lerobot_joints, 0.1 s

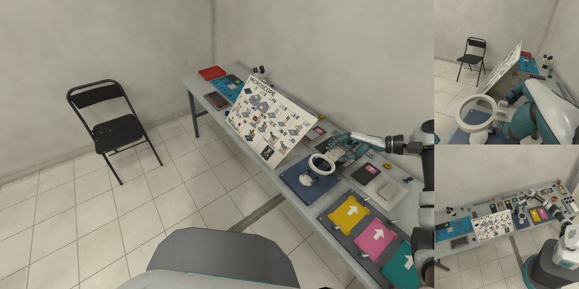R joints 31 50 71 98 -88 -33, 488 -414 188, -13 51 -85, 83 52 19, 35, tips 12 22 124, 21 68 125, 4 74 126, -10 43 56, -22 42 51. Torso joints 354. Base. Camera 85 3 689, 62 7 -78, 10 -99 -1
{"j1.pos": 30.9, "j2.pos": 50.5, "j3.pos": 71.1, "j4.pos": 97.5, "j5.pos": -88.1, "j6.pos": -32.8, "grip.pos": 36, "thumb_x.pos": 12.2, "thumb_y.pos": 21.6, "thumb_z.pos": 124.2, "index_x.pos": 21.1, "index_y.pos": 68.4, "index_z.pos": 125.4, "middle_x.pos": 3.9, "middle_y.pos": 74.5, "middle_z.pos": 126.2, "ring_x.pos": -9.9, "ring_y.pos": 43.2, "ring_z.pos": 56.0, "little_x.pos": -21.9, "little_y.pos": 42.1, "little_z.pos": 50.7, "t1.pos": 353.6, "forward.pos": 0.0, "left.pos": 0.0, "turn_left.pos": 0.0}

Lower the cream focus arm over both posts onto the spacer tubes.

{"j1.pos": 30.5, "j2.pos": 50.3, "j3.pos": 70.7, "j4.pos": 97.1, "j5.pos": -87.7, "j6.pos": -33.1, "grip.pos": 21, "thumb_x.pos": 22.4, "thumb_y.pos": 72.5, "thumb_z.pos": 99.1, "index_x.pos": 20.0, "index_y.pos": 41.9, "index_z.pos": 114.6, "middle_x.pos": 5.0, "middle_y.pos": 44.3, "middle_z.pos": 112.2, "ring_x.pos": -10.0, "ring_y.pos": 43.4, "ring_z.pos": 55.9, "little_x.pos": -21.6, "little_y.pos": 42.0, "little_z.pos": 50.7, "t1.pos": 353.6, "forward.pos": 0.2, "left.pos": -0.1, "turn_left.pos": 0.0}
